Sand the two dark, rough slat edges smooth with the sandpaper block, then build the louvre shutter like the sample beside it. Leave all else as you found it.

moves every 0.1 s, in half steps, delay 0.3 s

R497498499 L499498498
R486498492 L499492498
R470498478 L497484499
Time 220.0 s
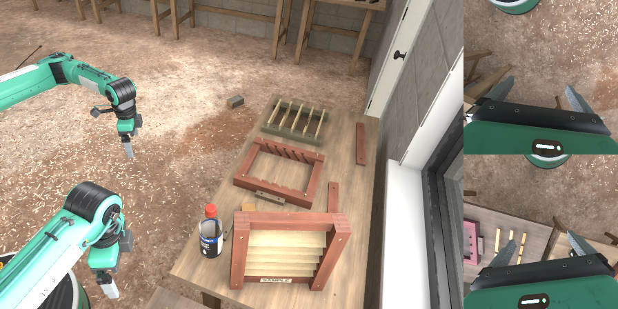C542 R443665339499600500491500600110e397622258 L419684464500600499490501599110e346642521

R445498459 L497480499
R423498444 L497484499
R409498436
R406498433 L499496498
R403498433 L499498498
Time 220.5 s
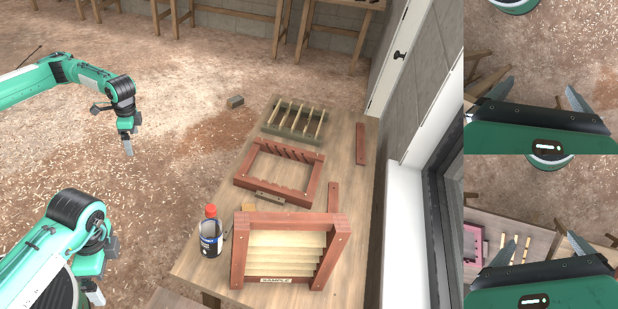C542 R435665333500600500491500600110e394623253 L419682464500600499490501599110e346642521

R403498433
R403498433
R403498433
R403498433
R405498432
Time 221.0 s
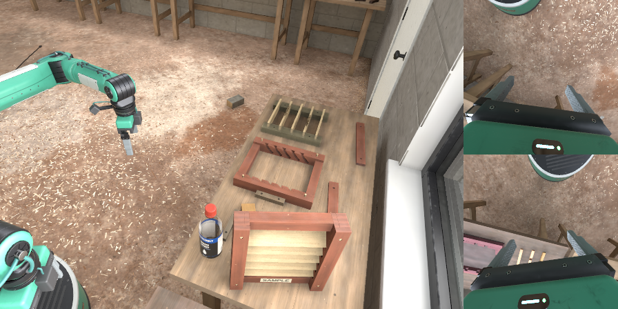C542 R410665317500600501491499600110e378626233 L419681464500600499490501599110e347641520

R405498432
R403498433
R412498441
R430498452
R457498469
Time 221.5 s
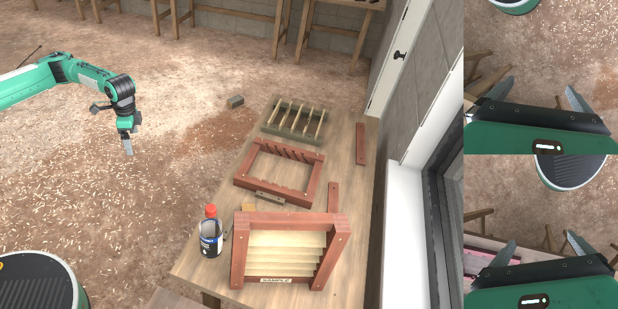C542 R383665298500600501491499600110e348630215 L419681464500600499490501599110e347641520

hold
hold
hold
B501502499
R497498499 B503507496
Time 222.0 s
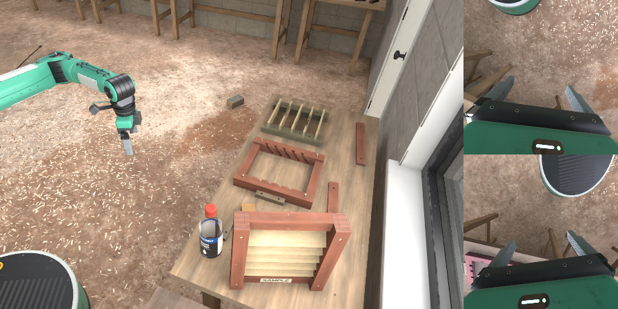C542 R373665292500600501491499600110e334633210 L419681464500600499490501599110e347641520

B507513491
B511520486
B515527482
B518534478
B522540474
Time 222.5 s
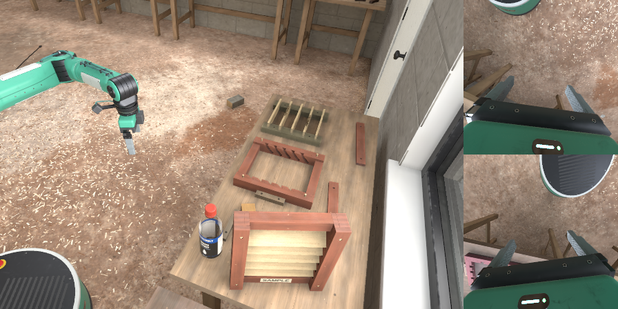C542 R373665294499600501493499600110e333633214 L423681465500600500492500600110e352641524

B525545470
B527550467
B530554464
B532557461
B534560459
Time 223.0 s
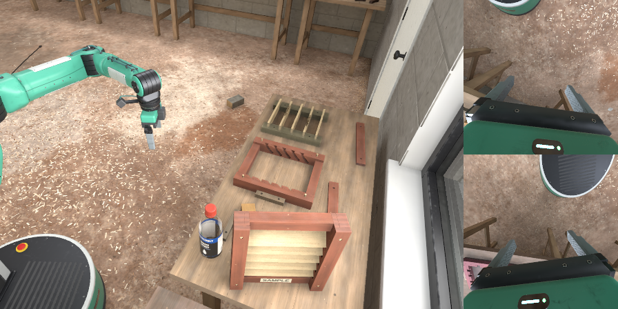C542 R376665309499600501503499600110e328633233 L443681474500600500502500600110e378641539

B535563458
B536564457
B537565456
B537565456
B537565457
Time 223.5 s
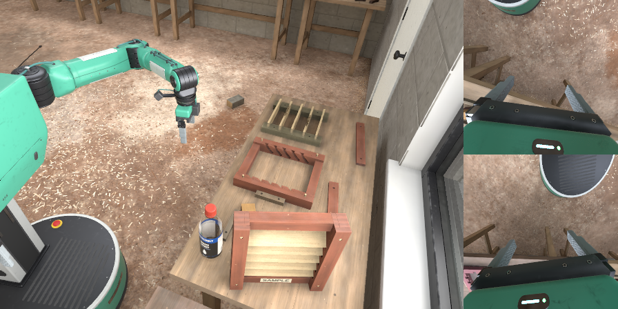C542 R381665327499600501516499599110e324633255 L469681482500600500515500599110e409641553

B535563458
B534561459
B532558461
B531554463
B528550466
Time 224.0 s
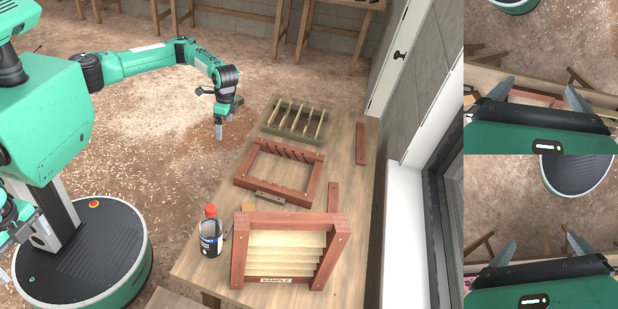C542 R391665347499600501531500595110e323633285 L502682487500600499531501595110e454641567

B525546469
B522541473
B519535477
B516528481
B512522486
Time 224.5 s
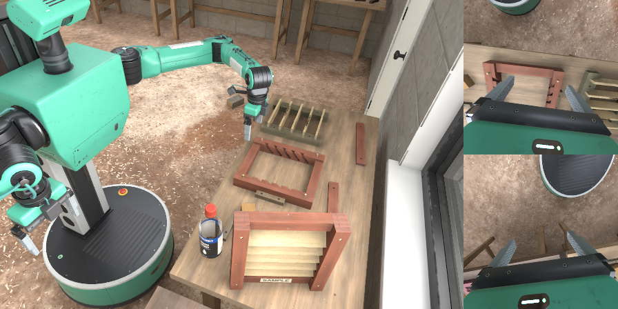C542 R401665363499600501544500590110e326633314 L530681486500600499543501590110e497641572

B508515490
B504508495
hold
hold
hold
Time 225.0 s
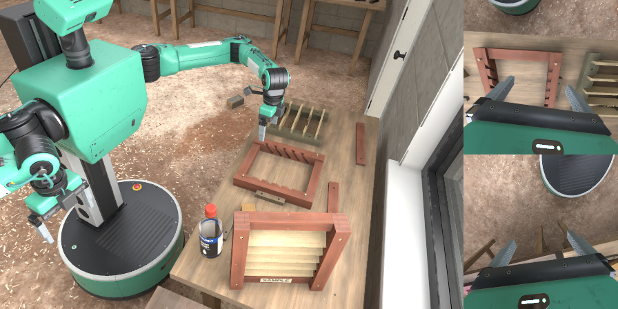C542 R406665369499600501548500588110e328633323 L540682485499600499547501588110e512641573

hold
hold
L496500489500504500460
L491502468500512500460
L485506440500522500471
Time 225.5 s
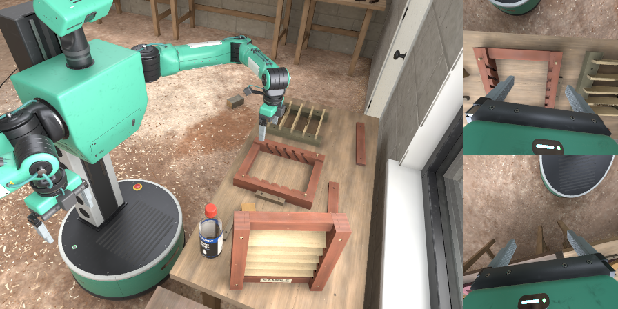C542 R406665368500600501548499588110e328633323 L540681485500600500547501588110e512641573

L482510414500530500500
L478510398500536500500
L476512390499538498500
L475512388499540498500
L476512390500540500500
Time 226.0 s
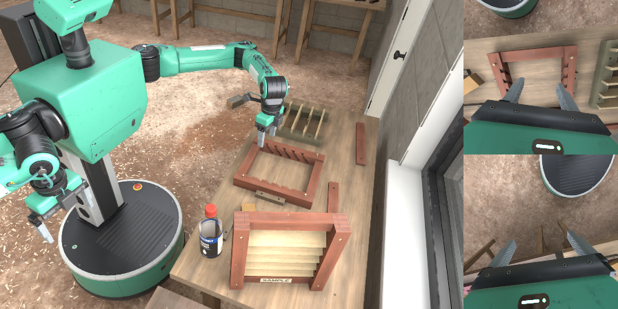C542 R406665368500600501548500588110e328633323 L537683471499600500562501579069e516643563

L476512390500540500500
L476512390497540499500
L476514390497538499500
L477516392499538498500
L475520393500538500500
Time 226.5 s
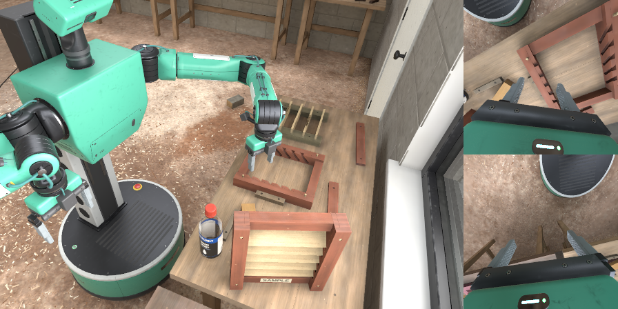C542 R406665368500600501548499588110e328633323 L529687439500600500588500548069e523646531

L476522395500538500500
L479524409497534499500
L484522429497526499500
L490516453497518499500
L493508472499510498500
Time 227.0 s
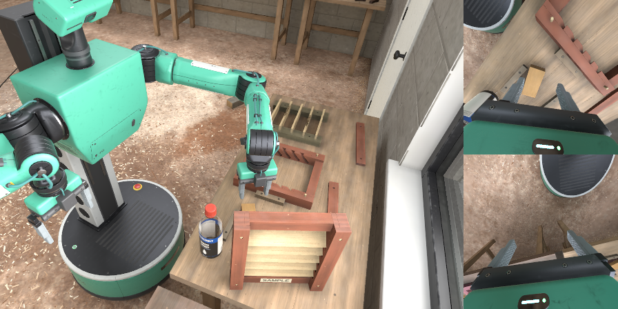C542 R406665368500600501548499588110e328633323 L523693411499600500599501517069e520648504

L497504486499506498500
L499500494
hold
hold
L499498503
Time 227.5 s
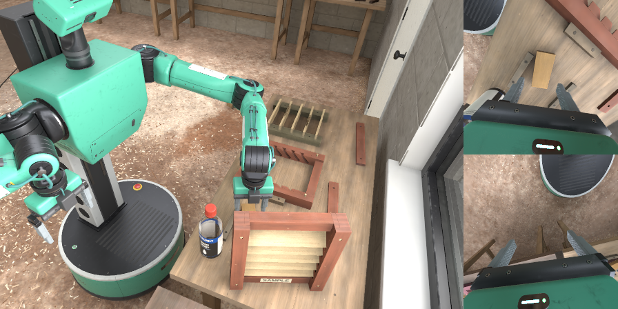C542 R406665368500600501548499588110e328633323 L521696403500600500600500507069e518649496

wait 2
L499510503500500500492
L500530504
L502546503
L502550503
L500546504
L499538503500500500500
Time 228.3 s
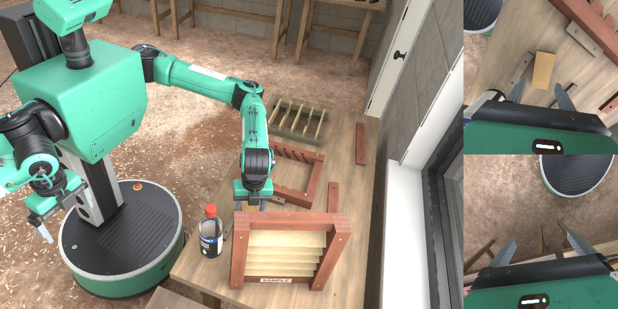C542 R406665368500600501548499588110e328633323 L521700403500600500600500507061e518652497

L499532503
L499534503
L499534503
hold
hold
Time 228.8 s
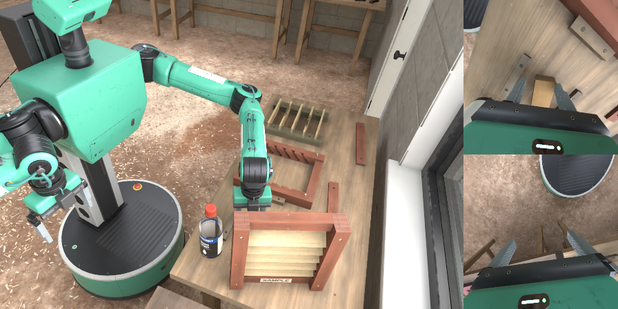C542 R405665369500600501548499588110e328633323 L521706403502600499600498507061e517655497

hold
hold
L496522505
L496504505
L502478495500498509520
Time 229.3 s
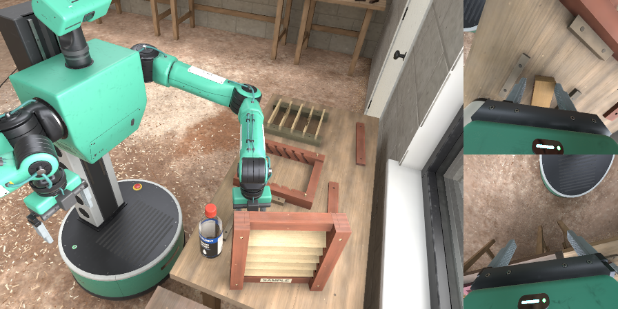C542 R405665368500600501548499588110e329633323 L522706403504600500600496507061e517655497

L507450476499494507500
L510450460498492505509
L511484453499490503500
L513524461500490500500
L508546477
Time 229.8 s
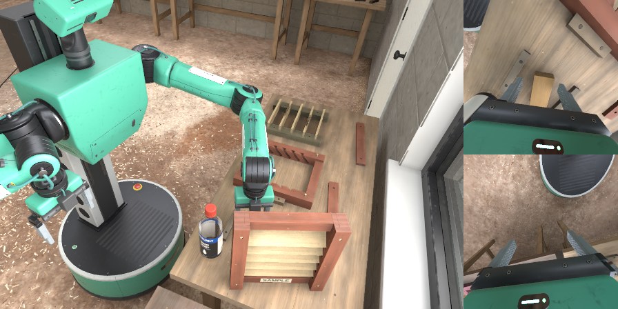C542 R406665368499600501548499588110e328633323 L523700400500600500600500510079e516652491

L503546494
L498536501
L497524504
L499512503
L499504503
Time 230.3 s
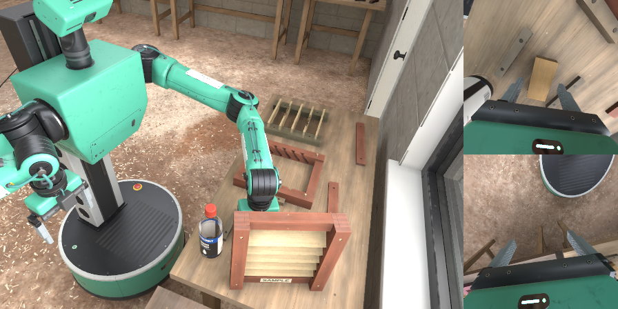C542 R406665368500600501548499588110e328633323 L525707393500600500599500515073e513655485

hold
hold
hold
L499498503500500500460
L499498503500500500460
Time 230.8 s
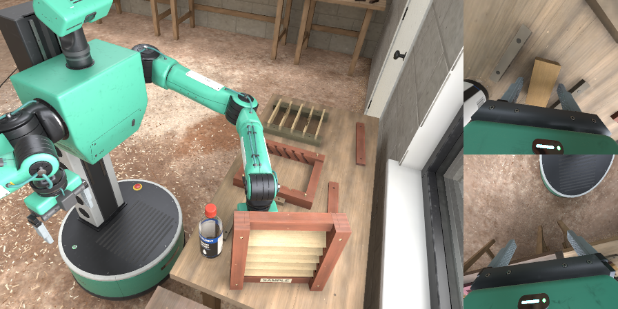C542 R406665368500600501548499588110e328633323 L525711393500600500599500515073e513657486

L501498502500500500460
L500498500500500500460
L498498501500500500490
L497498504498500501490
L499486503498500501490
L499466503
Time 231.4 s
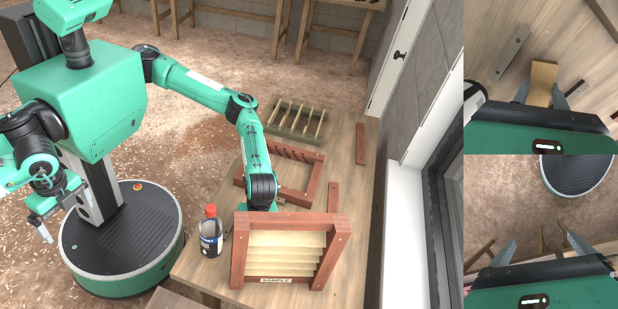C542 R406665368500600501548499588110e328633323 L525711393500600500599500515044e513657485

L501438506
L503414519499502498500
L510416543500504500500
L517440575500508500500
L523470599500510500500
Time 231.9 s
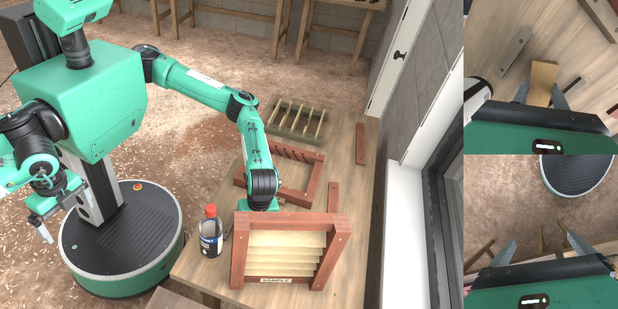C542 R406665368500600501548499588110e328633323 L525702394500600500599501515044e514652487

L527488611500510500500
L525496612501510502500
L525498612501512502500
L525496612503512501500
L527496611502512499500
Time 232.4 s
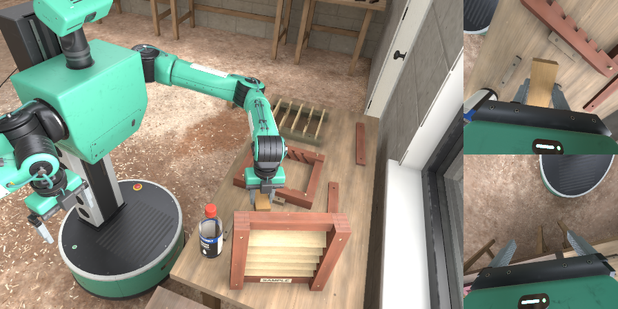C542 R406665368500600501548499588110e328633323 L530692412500600499600500508044e520650505

L527498611500512500500
L525498612500510500500
L525498612500510500500
L524496610500512500500
L526498609501512502500
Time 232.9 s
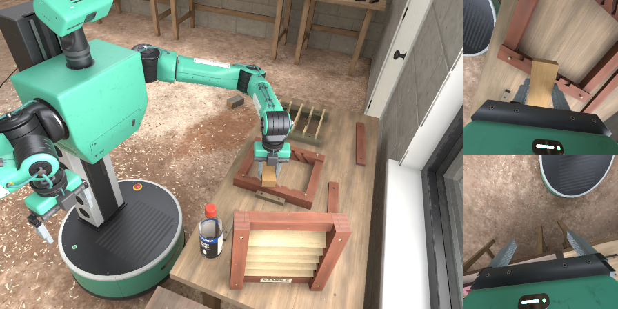C542 R406665368500600501548499588110e328633323 L538691440500600500600500497044e522652531

L526496609501510502500
L526496609500510500500
L524496610502512499500
L524498610502512499500
L524498610500510500500
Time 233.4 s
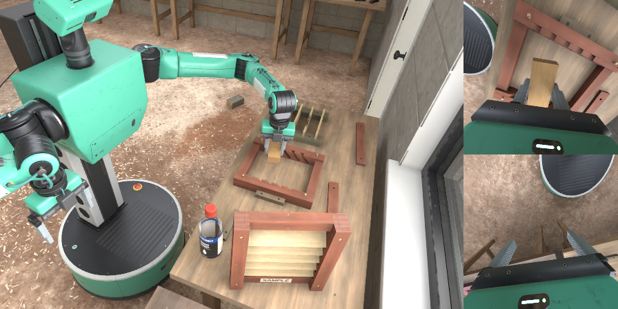C542 R406665368500600501548499588110e328633323 L545691469499600499599501488044e518651557

L526496609500510500500
L527496611500510500500
L526496609500512500500
L524498610500512500500
L523498608502510499500
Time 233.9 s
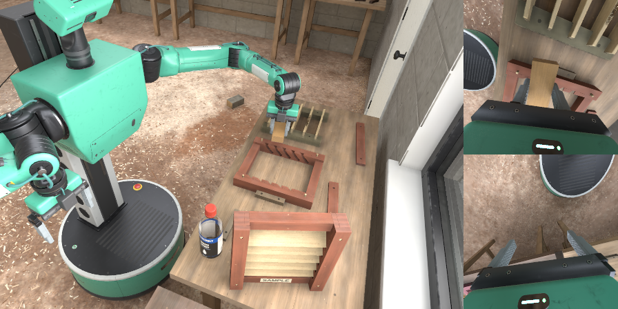C542 R406665368500600501548499588110e328633323 L553691497500600499597500478044e508649578

L524498605502510499500
L521502591500510500500
L516508569500506500500
L509512545502504499500
L504512523
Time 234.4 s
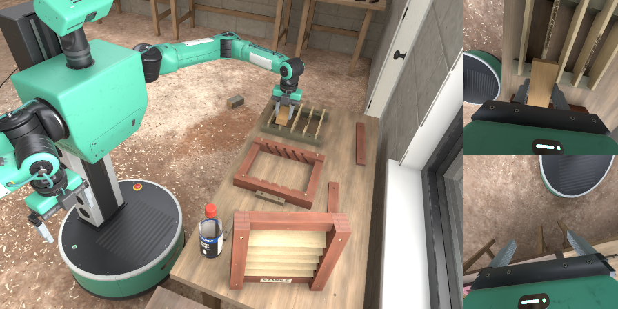C542 R406665369500600501548499588110e328633323 L561691528500600500594500467044e495645595

L500508509
L499506503
hold
hold
hold
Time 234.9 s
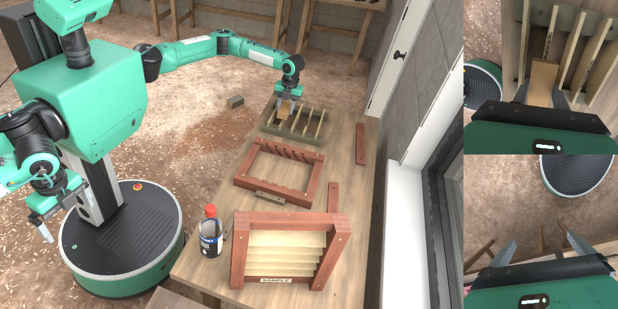C542 R406665368500600501548500588110e328633323 L563694537500600500593500464044e493645597

hold
L500506500
L501520502499502498500
L505526513
L512518534
L521508562
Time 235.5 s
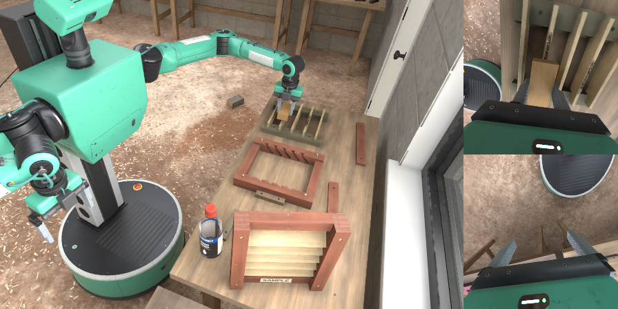C542 R406665368500600501548500588110e328633323 L564697537500600500593500464044e493645598

L531508588
L532508594
L527508581
L513508541
L495508491
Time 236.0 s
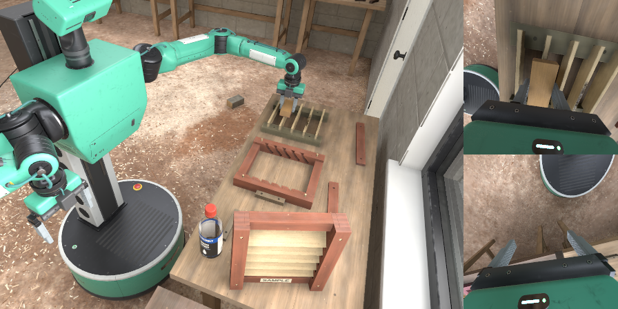C542 R405665368500600501548499588110e328633323 L569698550501600499593499464044e490645600

L479508445
L465508412
L464508406
L468508422
hold
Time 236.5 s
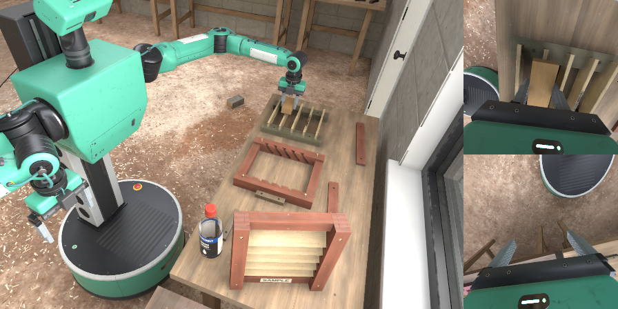C542 R406665369500600501548499588110e328633323 L570698551501600500593499464044e490645601

L500508509
L518508554
L531508588
L532508594
L526506579
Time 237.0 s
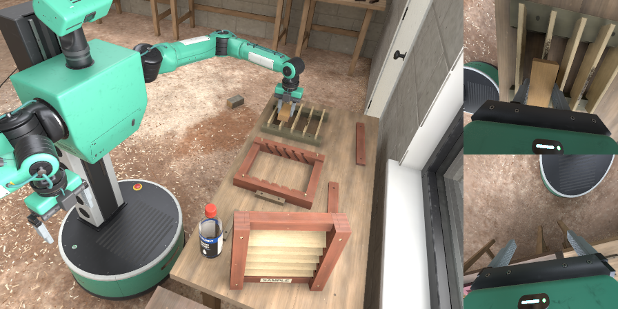C542 R406665368500600501548499588110e328633323 L566698541501600500593499464044e492646598

hold
L494506494
L477506446
L467506411
L464506406
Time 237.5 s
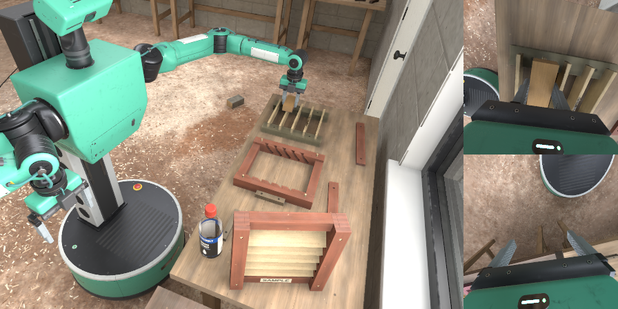C542 R406665368500600501548499588110e328633323 L572698557501600500593499464044e489645601

L470506421
L483506461
L500506509
L517506555
L529506589
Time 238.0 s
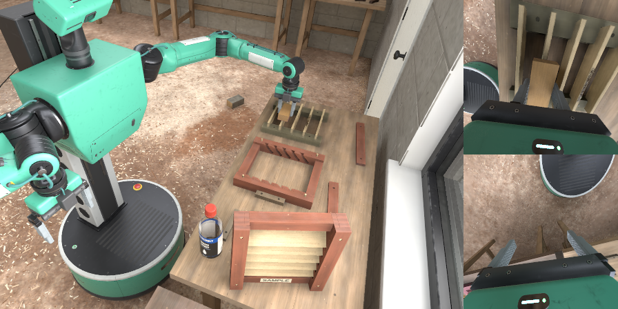C542 R406665368500600501548499588110e328633323 L565698538501600500593499464044e492647598

L532506594
L528506578
L520496548
L517478518
L532470484500500500500
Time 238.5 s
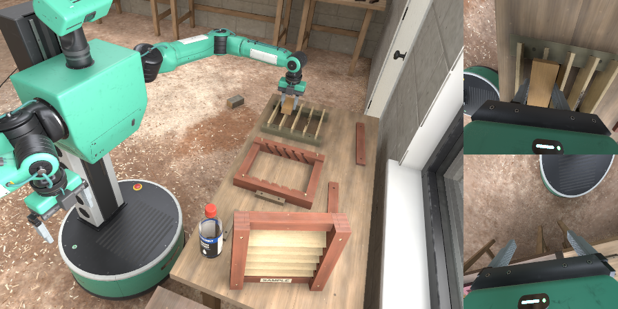C542 R406665368500600501548499588110e328633323 L571698555501600500593499464044e490646600

L559476454
L579490436
L584496433
L568506446
L541518466
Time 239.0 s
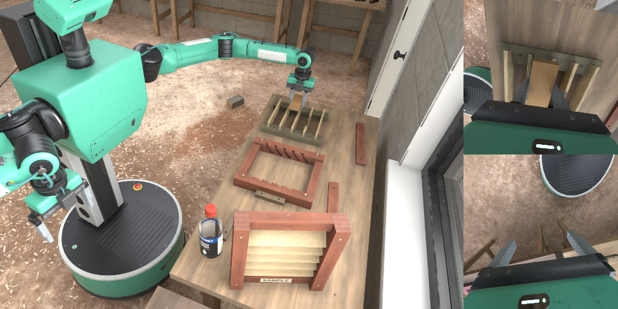C542 R406665368500600501548500588110e328633323 L584695551500600499593500464044e499649590

L513524474
L491518464
L478508439
L467506411
L464506406
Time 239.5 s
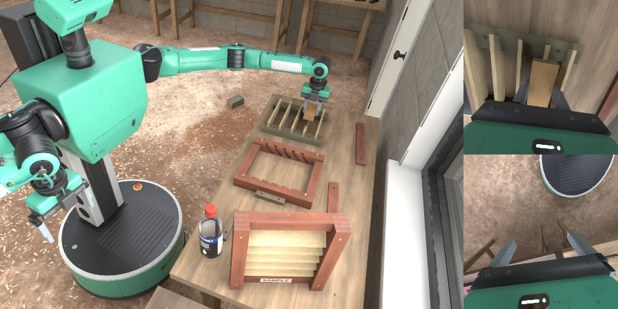C542 R406665369500600501548500588110e328633323 L593699540501600500593499464044e507653578

L468506422
L484506463
L501506511
L518506557
L530506591
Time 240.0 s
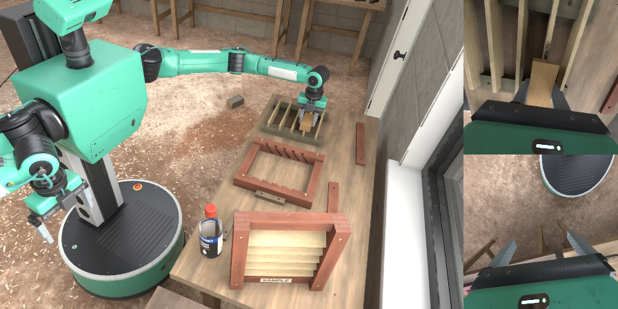C542 R406665368500600501548499588110e328633323 L586699522501600500593499464044e509655575

L533506596
L527506581
hold
L496506493
L480506447
